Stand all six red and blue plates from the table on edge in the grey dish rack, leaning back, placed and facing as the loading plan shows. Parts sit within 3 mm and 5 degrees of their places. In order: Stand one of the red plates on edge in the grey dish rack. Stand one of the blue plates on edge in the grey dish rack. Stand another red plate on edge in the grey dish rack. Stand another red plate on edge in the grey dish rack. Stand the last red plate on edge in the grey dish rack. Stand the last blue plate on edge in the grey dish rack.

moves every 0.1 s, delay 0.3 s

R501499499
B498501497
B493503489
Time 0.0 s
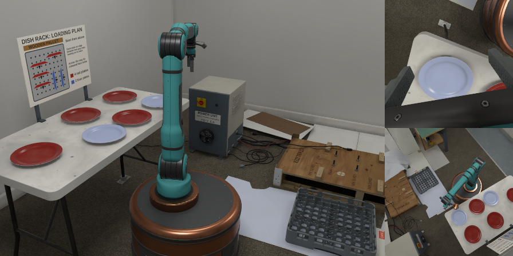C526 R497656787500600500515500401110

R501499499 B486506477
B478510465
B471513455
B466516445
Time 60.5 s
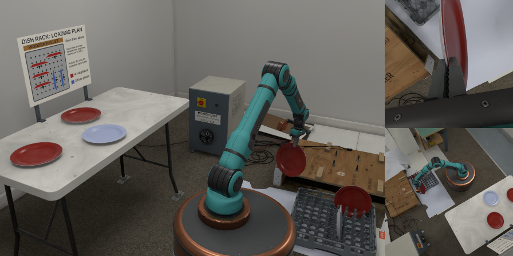C526 R675784770498600501429499430003

R561535468505483496500
R559536468505484495500
R554537469504487495500
R546537472504489496500
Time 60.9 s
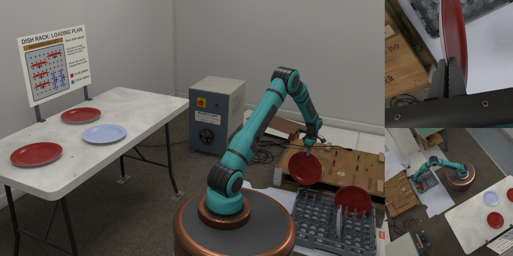C526 R695795760501600506445506417003

R534536479503491497500
R524532485502494498500
R514524491501496498500
R507517494
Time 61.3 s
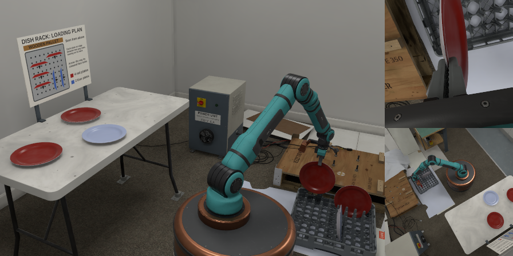C526 R711807751504599511456512411003

hold
hold
hold
hold
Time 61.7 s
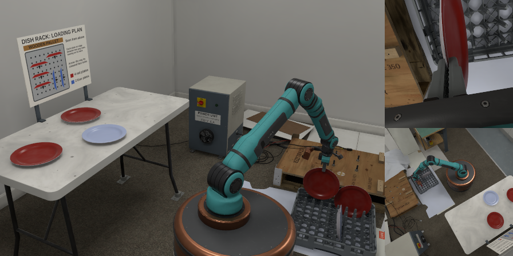C526 R714814748505599512460513409003

hold
hold
R499498500
R498498500
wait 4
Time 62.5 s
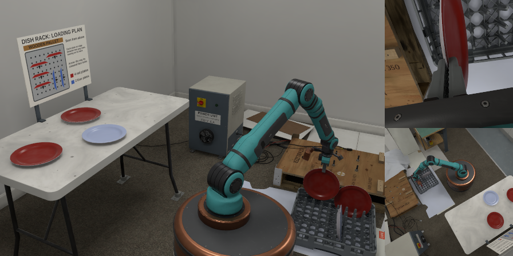C526 R714815748505599512460513409003

R498515499500499499500
R497533498501498498500
R496552497
R498559498500499499500
R500555500498500501500
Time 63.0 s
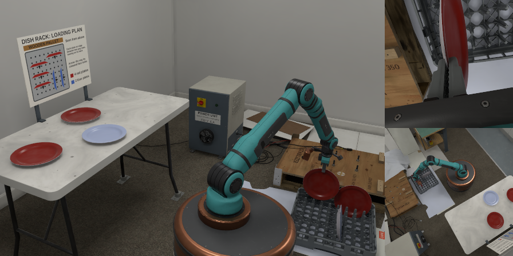C526 R714815748505599512460513409003

R501547503497500501500
R501533504496500502500
R501521504
R501511503497500501500
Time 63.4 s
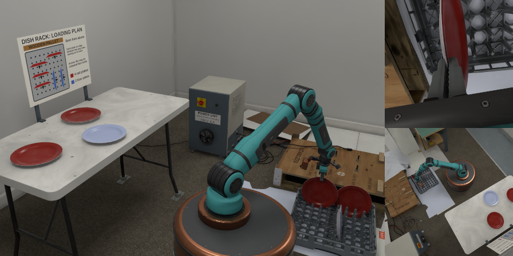C526 R713835748505599511461513409003

R501506502498500501540
R501502501499500500540
R500500500500500500538
hold
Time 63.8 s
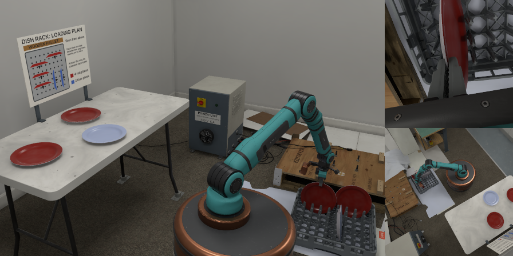C526 R714843749504600508461509408004

R500499500500500500500
hold
hold
hold
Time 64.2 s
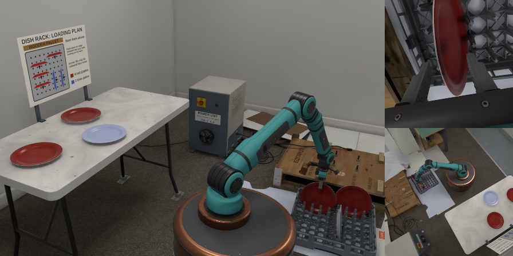C526 R714843750504600507461508408052

R499485499
R497471499
R489455501500501501500
R479447504499501503500
R465445509499502504500
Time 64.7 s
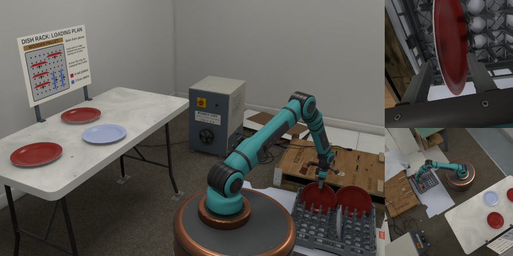C526 R714842749503600507461508408052

R454447514499503506500
R445450517499504507500
R440454518498504508500
R438456518498505508500
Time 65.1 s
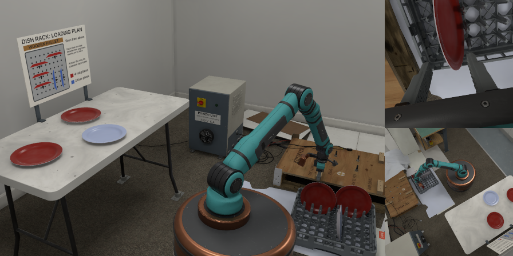C526 R705824752500600507459506409052

R436458518498504508500
R435459517498505508500
R434460517498504508500
R433461516498505508500
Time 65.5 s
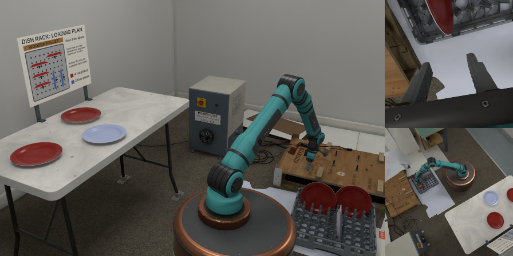C526 R686810757493600505454501411052

R433461516499505507500
R433461516499505507500
R433461516499504507500
R434461516499504507500
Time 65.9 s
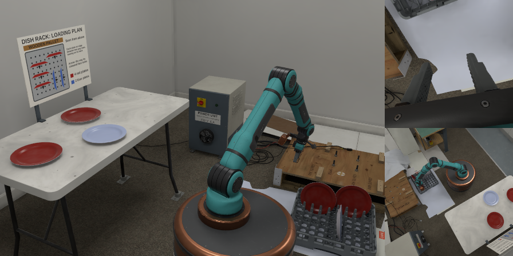C526 R666798763485599504450496414052

R434461516499504507500
R434460516499505507500
R434460516500505507500
R434460516500505507500
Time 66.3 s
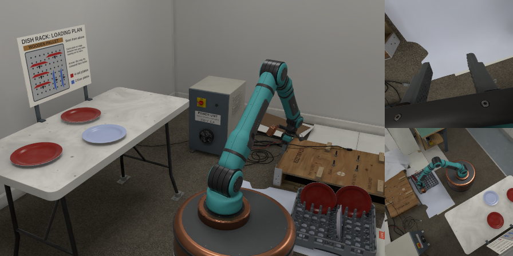C526 R645786768479598503446491416052

R435459516500505507500
R435459516500505507500
R435459516500504507500
R435458516501504507500
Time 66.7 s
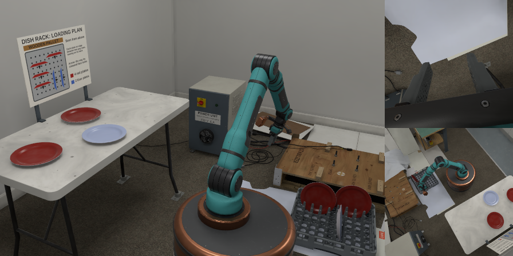C526 R624774773473596504443487419052

R435458515501505507500
R435458514501505507500
R435458513501505506500
R435457513501505507500
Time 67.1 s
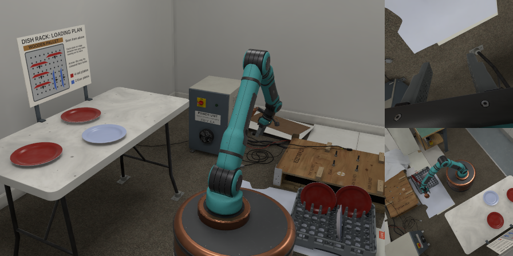C526 R604761778467594506440484422052

R435457512501504507500
R435457511501504507500
R435457510501504507500
R435456508501505507500
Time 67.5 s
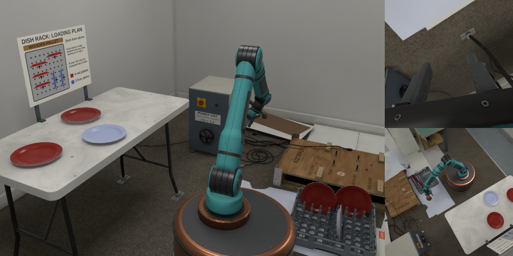C526 R583748783461592509437480425052

R434456507501505508500
R434457506501505508500
R434458504500504508500
R433458502500504508500
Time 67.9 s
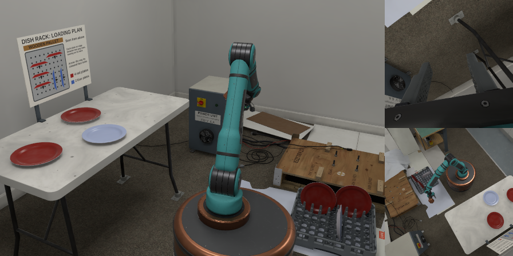C526 R563735786455589512435476428052

R433459501500504508500
R432459499500504509500
R432460498499504509500
R431462496499504509500
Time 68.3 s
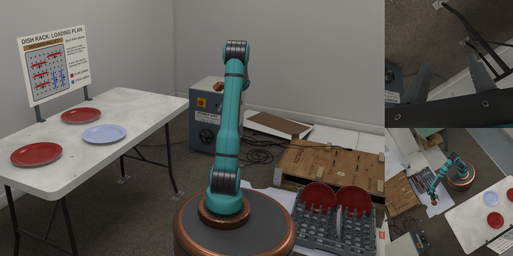C526 R542722787449585514433471431052

R431463494498503509500
R430465491498503509500
R429466490498503509500
R428469488497503509500
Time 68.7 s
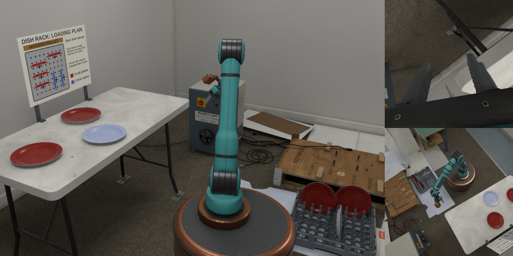C526 R520710786442580515433464435052

R428472487496503509500
R427474485495503509500
R427477484495503509500
R427480482494503509500
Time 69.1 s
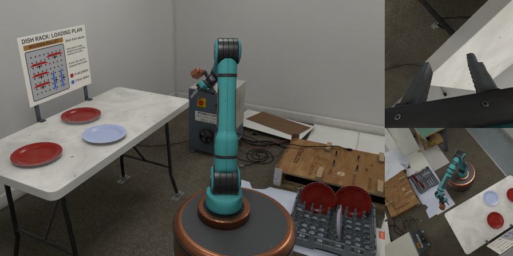C526 R498701783436575515435456438052

R426482481493503509500
R426484480492503509500
R426487479491502509500
R426489478491502509500
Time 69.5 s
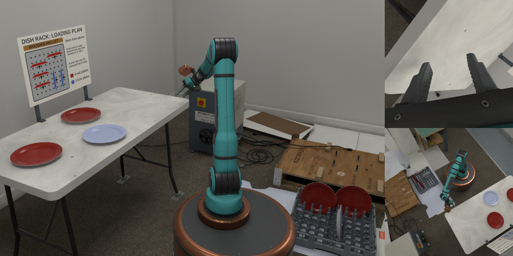C526 R478695779430571512437448443052

R425491477490501509500
R425493476489501509500
R425495476488501510500
R426497476487500510500
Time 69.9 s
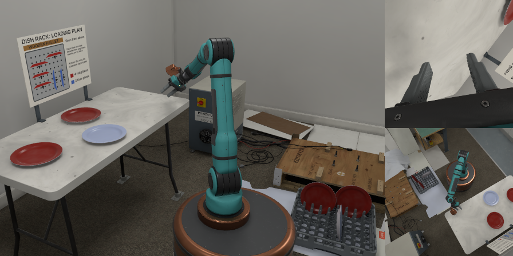C526 R451691772424564507441436451052

R426498475486500510500
R426499475486499509500
R426500474485499509500
R426501474485498509500
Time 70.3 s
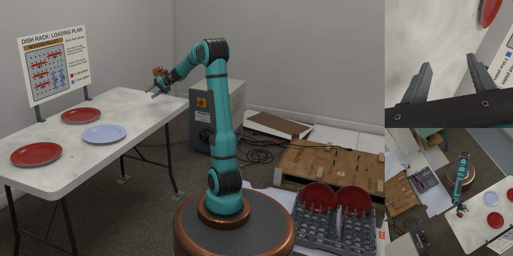C526 R428690765418557499448424461052

R427504473485498509500
R427506473485498509500
R429508473485498508500
R433510474486498508500
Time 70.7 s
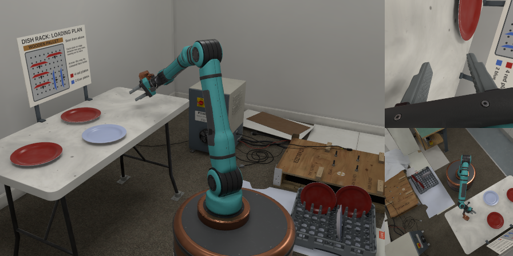C526 R407691758414550491455416472052

R439512476487498507500
R450513480490499505500
R461513484493499504500
R473512489
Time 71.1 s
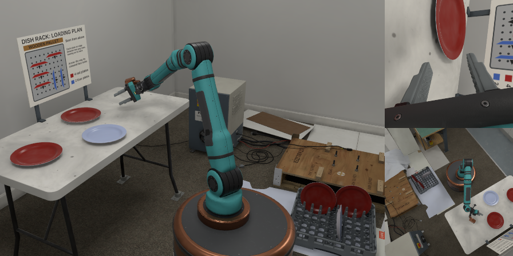C526 R383694749410539481463408486052

R483509492
R491505496499500501500
hold
hold
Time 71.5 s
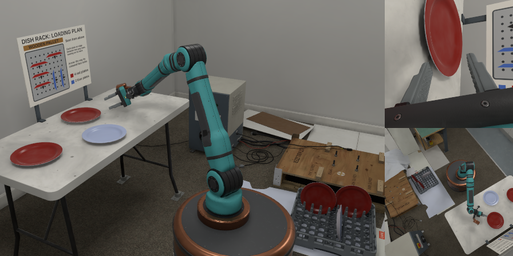C526 R373698745409535478466406491052

hold
hold
hold
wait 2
R501498499
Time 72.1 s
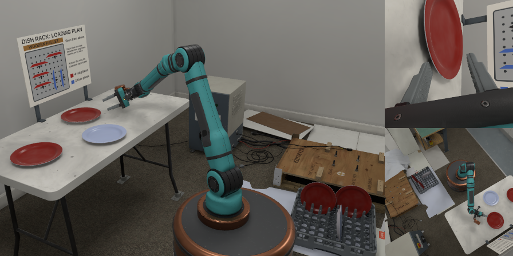C526 R372699745409534477467406492052

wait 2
R492510496
R484521494
R478524493
R477518492
R475510492
R473504492
R476501493
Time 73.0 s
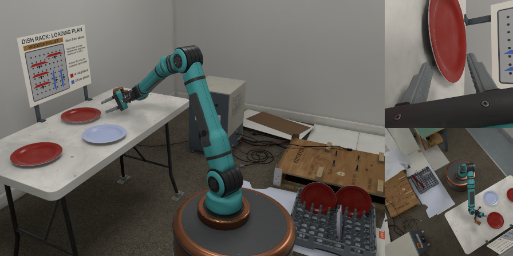C526 R367705743409534477467406492052

R484499495
hold
hold
hold
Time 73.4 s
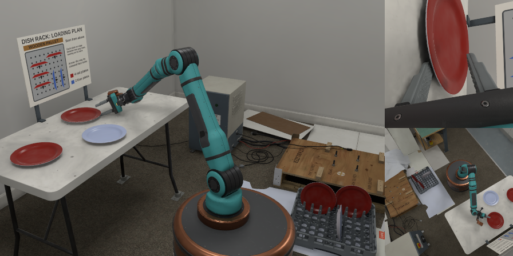C526 R359707741409534477467406492052

R500499499500500500460
R500499499500500500460
R500499499500500500461
hold
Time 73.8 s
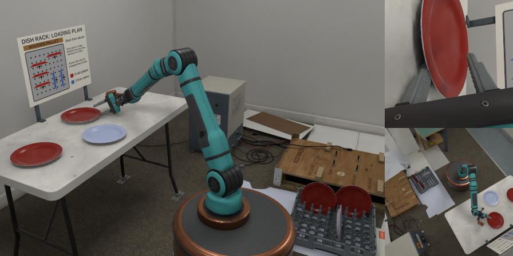C526 R358706741409534477467406492050

hold
hold
hold
hold
